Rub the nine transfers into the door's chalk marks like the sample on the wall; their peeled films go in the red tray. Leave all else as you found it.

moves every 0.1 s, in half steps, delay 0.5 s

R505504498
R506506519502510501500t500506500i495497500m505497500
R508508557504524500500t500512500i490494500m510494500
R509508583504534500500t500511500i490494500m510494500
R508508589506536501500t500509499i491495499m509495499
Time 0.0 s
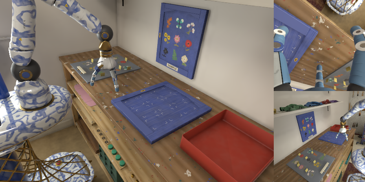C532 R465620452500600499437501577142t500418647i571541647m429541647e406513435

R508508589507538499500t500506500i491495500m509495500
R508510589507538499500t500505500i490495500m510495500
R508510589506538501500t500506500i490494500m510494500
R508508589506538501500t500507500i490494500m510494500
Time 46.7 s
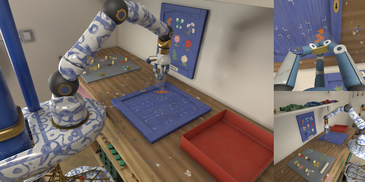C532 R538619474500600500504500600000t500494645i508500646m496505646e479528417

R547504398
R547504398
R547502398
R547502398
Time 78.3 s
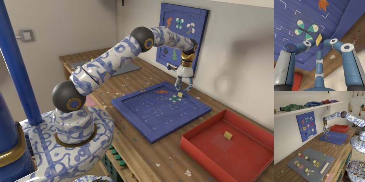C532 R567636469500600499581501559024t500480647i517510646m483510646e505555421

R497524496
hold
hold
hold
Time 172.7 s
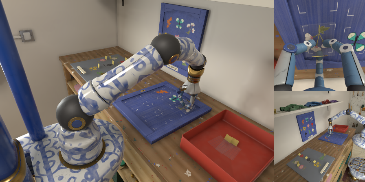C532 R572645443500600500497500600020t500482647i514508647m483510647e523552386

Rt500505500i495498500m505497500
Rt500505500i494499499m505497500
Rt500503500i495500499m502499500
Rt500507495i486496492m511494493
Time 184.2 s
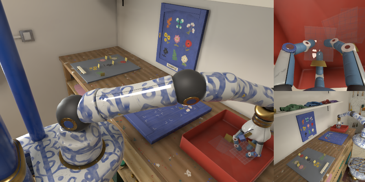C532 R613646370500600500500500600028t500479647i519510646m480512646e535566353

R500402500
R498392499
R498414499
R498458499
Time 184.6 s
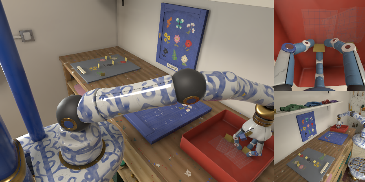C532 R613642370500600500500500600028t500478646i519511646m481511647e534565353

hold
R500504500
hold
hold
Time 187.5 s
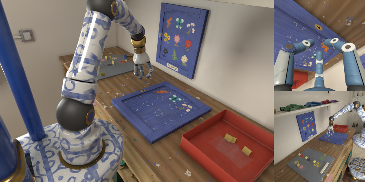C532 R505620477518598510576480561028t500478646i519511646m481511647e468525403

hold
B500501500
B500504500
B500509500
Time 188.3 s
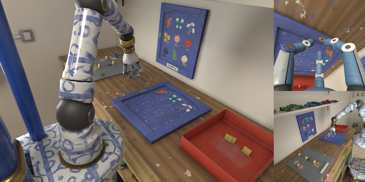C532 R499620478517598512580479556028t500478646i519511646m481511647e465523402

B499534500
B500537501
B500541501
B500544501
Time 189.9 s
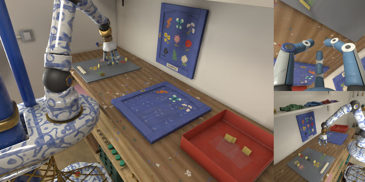C532 R459620531517598512580479557028t500478646i519511646m481511647e426520449

B501536500
B499532501
B499527500
B500522500
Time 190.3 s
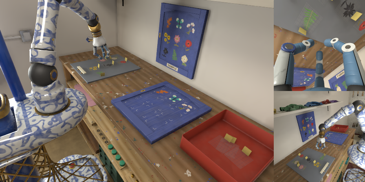C532 R446620547518598512579479557028t500478646i519511646m481511647e416522468

B500517500
B500512500
B500507500
hold
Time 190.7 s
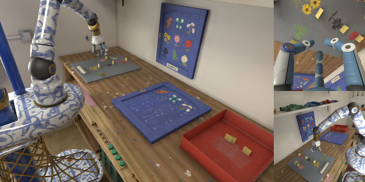C532 R439620557517598512579479557028t500478646i519511646m481511647e409522479

hold
hold
R501532503500504500500t500502499i498499499m503498499
R496562507500510500500t500508497i490495496m510494495
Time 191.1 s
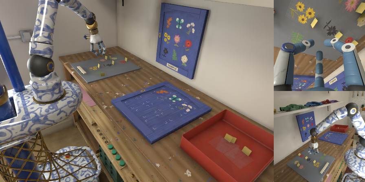C532 R436620562517598512579479557028t500478646i519511646m481511647e406522484

R493580512500512500500t500502499i497499499m504498498
R492578510500510500500t500508497i490494495m510494495
R494570506502508501500t500498501i501501501m498501501
R498560504502506501500t500504499i494497498m505497498
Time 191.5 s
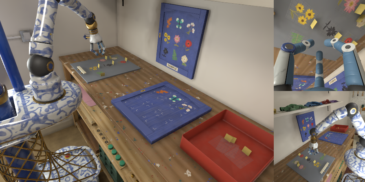C532 R435620562518598512579479557028t500478646i519511646m481511647e406523485

R499550502t500495503i507504504m493504504
R501542498
R502526496
hold
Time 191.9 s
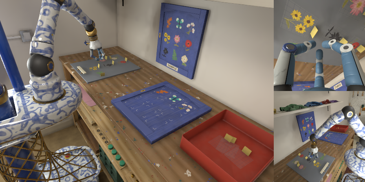C532 R433635564519598510583478551011t500485644i511506643m490506643e406528493

hold
hold
hold
hold
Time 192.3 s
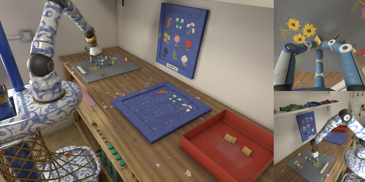C532 R432645565519598511584478549022t500481647i516510646m484509646e406531497

R506504501
hold
R507504499
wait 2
R498504499499502502500t500503500i497498500m502499500
R492504498499504502500t500506500i496497500m504497500
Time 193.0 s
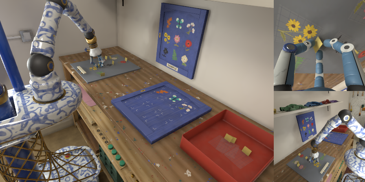C532 R433645565519598511584478549024t500480647i517510647m483510647e406532497

Ri495497500
Rt500506500i495497500m504497500
Rt500506500i495497500m505498500
Rt500505500i495497500m505498500
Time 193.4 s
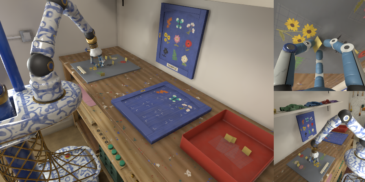C532 R433645565519598511584478549023t500480647i517510647m483510647e406532497

Rt500506500i495497500m505498500
Rt500500499i494497499m505497499
Ri494496499m505496499
Rt500504498i497497498m502497498
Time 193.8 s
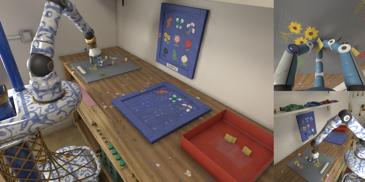C532 R432645565519598510585479548011t500487647i512507647m488507647e405531497

R503498499t500509497i494496495m505496496
R503476499t500510497i493495495m507496496
R504450500m507495496
R512436495i493495496
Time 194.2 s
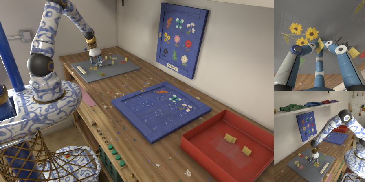C532 R432645565519598510585479548003t500489647i507505648m493505647e405531497

R523438487500498500500
R550458471500496500500
R579480452500496500500
R595496443500494500500
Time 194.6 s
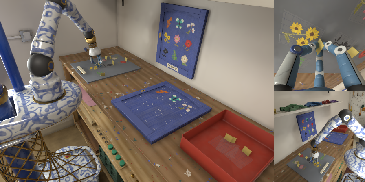C532 R431642565519598510585479548000t500492647i506505647m493505646e405529494

R597500439497494501500
R596500441497494501500
R596500441500494500500
R596500441500494500500
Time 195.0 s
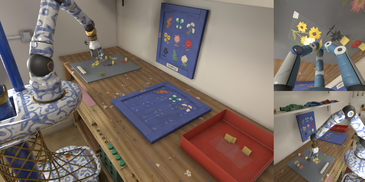C532 R438630560519598511584478549000t500492647i506505647m494505646e408524487

R597500439498494499500
R599500440498494499500
R590502444500496500500
R559502464500498500500
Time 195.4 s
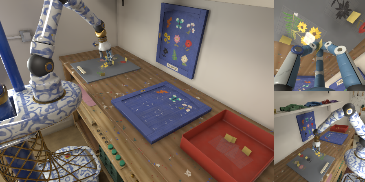C532 R457629548518598511582479553000t500492647i506505647m494505646e416523481

R526502487
hold
hold
hold
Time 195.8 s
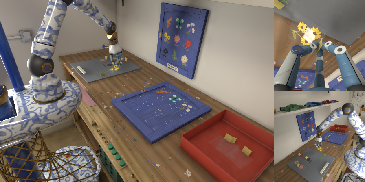C532 R478629534517598512580479557000t500492647i506505647m494505646e425524476

B500495500
B500486500
B499476500
B499466500
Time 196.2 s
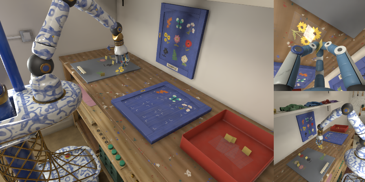C532 R481628532518598512579478557000t500492647i506505647m494505646e426524476

B499457501
B499450501
B499445500
B499441500
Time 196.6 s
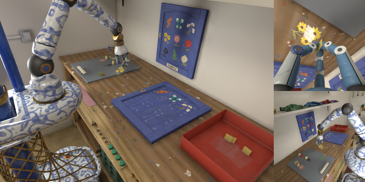C532 R483628529518598512579478557000t500492647i506505647m494505646e429524471

B499438500
B500436503
B500436504
R474480477504498497500 B497440503
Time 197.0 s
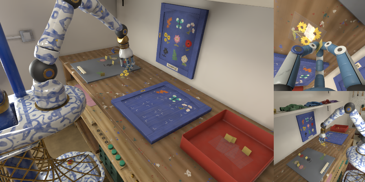C532 R493628514518598512579478557000t500492647i506505647m494505646e440524455

B497447500
B499455498
R494498494 B499463498
B499472499
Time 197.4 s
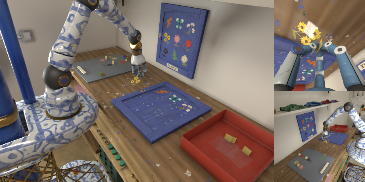C532 R510629491518598512579479557000t500492647i506505647m494505646e451521431

B500481499
B500488497
hold
hold
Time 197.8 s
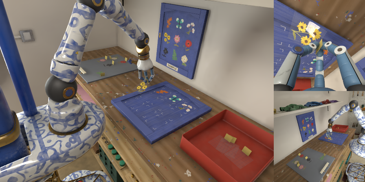C532 R520629476517598512579479558000t500492647i506505647m494505646e462521414

hold
hold
hold
hold
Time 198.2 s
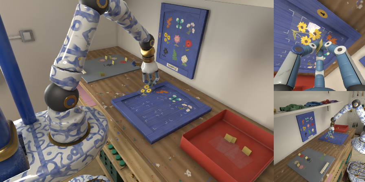C532 R524628468517598513579479557000t500492647i506505647m494505646e466523413

R519526499
R538550502
R542560502
R531552501
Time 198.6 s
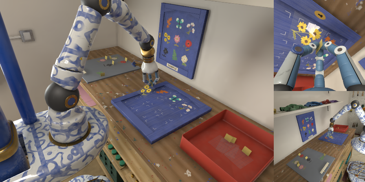C532 R524629470517598512579479558000t500492647i506505647m494505646e466523414

R519542499
R510534499
R503520499
hold
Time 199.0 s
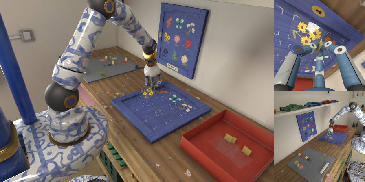C532 R529637471517598512579479558000t500492647i506505647m494505646e472528418

hold
hold
hold
hold
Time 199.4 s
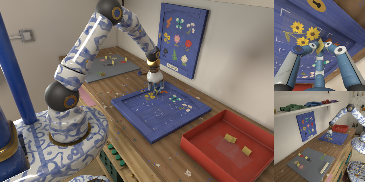C532 R532644472517598512579479558001t500492647i506506647m493506647e475532421

R496500495
hold
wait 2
Rt500506497i494494496m506495496
Rt500502498i498496497m502497497
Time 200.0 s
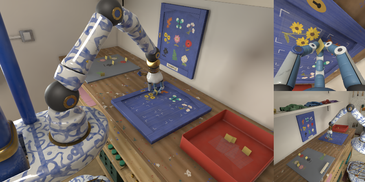C532 R532644471517598512579479558001t500492647i506506647m494506647e475531421

Rt500497499i503500499m497500499
Rt500494500i506501500m494501500
Rt500494500i507502500m494501501
Rt500495500m495501501
Rt500498500i502501500m498501500
Rt500501500
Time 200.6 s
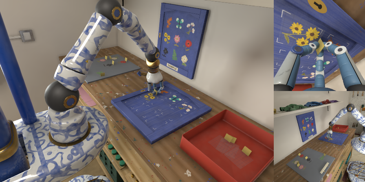C532 R531644471517598512579479558004t500490647i507506646m492506646e475531421

R499494497t500501500
R499472497
R499460497
R500472496
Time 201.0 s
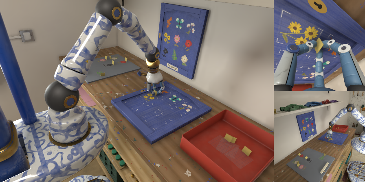C532 R531644471517598512579479558014t500484647i513507646m487507647e475531421

R499492497
R499500497
hold
R495502497498500504500t500503500i497498500m503499500
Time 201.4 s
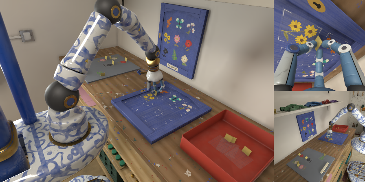C532 R531639471517598512579479558014t500485647i513507646m487507646e473529419

R475506500490500515500t500505498i494496497m506497497
R458510502482500524500t500501500i499500500m500500501
R459518500483500523500t500502499i497499499m503498499
R471526498489500517500t500510495i488493493m512493493
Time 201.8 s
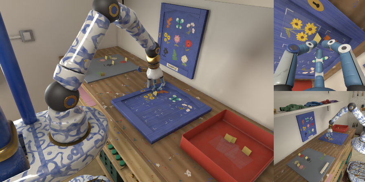C532 R531637471517598512579479558014t500486647i513507646m487507646e473529418

R485532499t500499500i501500500m500500501
R498532495498500504500t500505498i494496496m507496496
R510524482t500497502i503502502m497502502
R522514469t500502499i496498499m504498498
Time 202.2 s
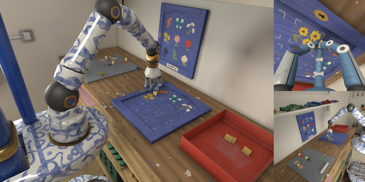C532 R524639471505600503581495559007t500488646i510506646m490506646e474532422

R530506457t500497502i503502503m497502502
R526504457
R498504474t500497502
R471504498t500497502m498501501
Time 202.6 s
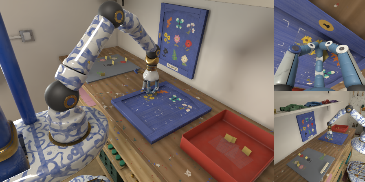C532 R523645470501600500581500559000t500491645i507504644m493504645e477535424

R460504524i502501501
R465506531t500496502i503501501
R474506511
R485506482
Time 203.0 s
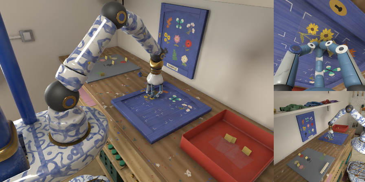C532 R527646463501600500581499559004t500490646i508505646m491505646e479534420

R506506460
R518506455m499501501
R506506464t500496501
R484506484
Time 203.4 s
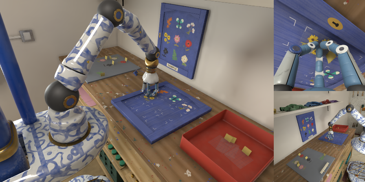C532 R521645467501600500581499559006t500490646i509506646m490505646e476533422

R469506510m499500500
R464506528
R464506519
R475506495
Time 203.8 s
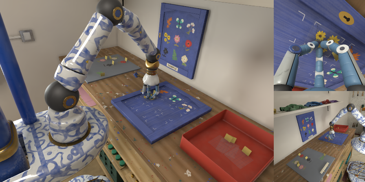C532 R522645460501600500581499559007t500489646i510506647m490506647e476531418

R500506470t500498502
R520504459
R525494459
R519486469
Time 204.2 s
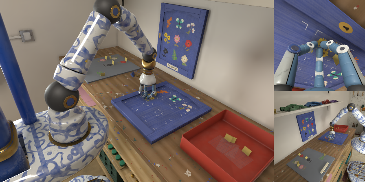C532 R515645463501600500581499559008t500488646i510506647m490506646e473530420

R509488484t500500499i499500500
Rt500502499
Rt500502499
hold
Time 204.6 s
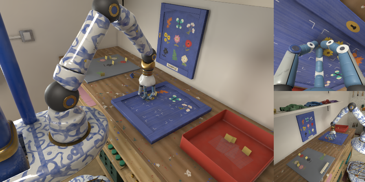C532 R518645457500600500581500559009t500487648i511506647m490506646e474528416

R505496503t500497499i503502499m497502500
R516482520t500492500i507504500m493504500
R528470536i507504500
R532468545t500495500
R536474547
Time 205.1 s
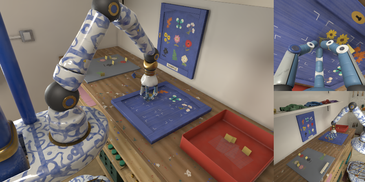C532 R519643455500600500581500559008t500488647i510506647m490506646e474527415

R539484549
R538494543
R522500526
hold
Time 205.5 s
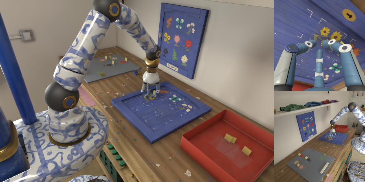C532 R523639461500600500581500559021t500481647i516509647m484509646e475529417

hold
hold
R506520497
R514536496
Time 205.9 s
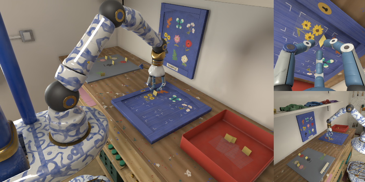C532 R531636471500600499581500559024t500480646i517510647m483510646e479535422

R510544494
R501538494
R497522496
R499508497
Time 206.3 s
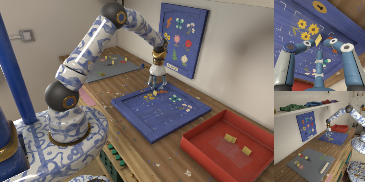C532 R531636471501600500581500559024t500480646i517510647m483510646e479535422

hold
hold
R497502496t500505500i495497500m504498500
R494502494
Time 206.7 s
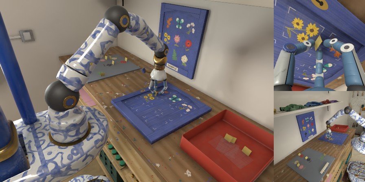C532 R533644470500600500581500559024t500480646i517510647m483510646e482539424

Rt500505500m504498500
Rt500505500i495497500m504497500
Rt500505500i495497500m504497500
Rt500505500i495497500m504497500
Rt500505500i495497500m505498500
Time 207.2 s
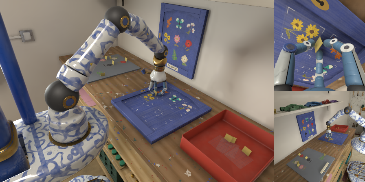C532 R532644470501600500581500559020t500482647i515509647m484509647e482538424

Rt500503500i495497500m505498500
Rt500499500i499499500m505497500
Rt500502499i497498498m502498499
R499502497501500498500t500507497i493495495m506496496
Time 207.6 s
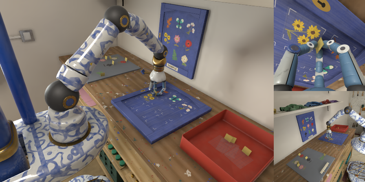C532 R532644470501600500581500559006t500489647i509505647m489506647e482538424

R497500496508500489500t500514493i484490489m513492490
R496498495516500479500t500520488i477486482m522487482
R492498493520500472500t500521486i474484478m524485479
R492498493521500470500m524485480
